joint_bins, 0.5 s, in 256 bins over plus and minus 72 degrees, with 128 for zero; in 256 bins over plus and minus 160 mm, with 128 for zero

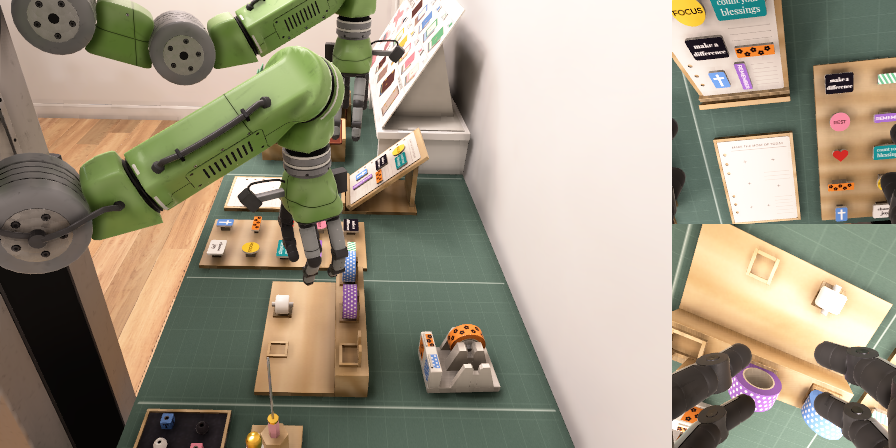R joints -35 -27 67 74 122 144 34, 379 8 939, 3 1 -100, -55 84 -1, 38, tips 18 -27 147, 18 27 146, -18 27 147, -18 -28 146. L joints 27 -37 94 59 68 -157 131, 392 357 1015, 0 0 -100, 0 -100 0, 126, tips 18 74 147, 18 -74 147, -18 -74 147, -18 74 147. Torso joints 775. Base. Camera 480 -548 1386, -10 82 -56, 99 13 2

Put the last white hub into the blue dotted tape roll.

108 119 110 149 136 115 199 77 128 128 128 128 128 128 128 128 128 128 128 128 128 128 130 127 129 127 129 255 128 128 128 128 128 128 128 128 128 128 128 128 125 128 128 128
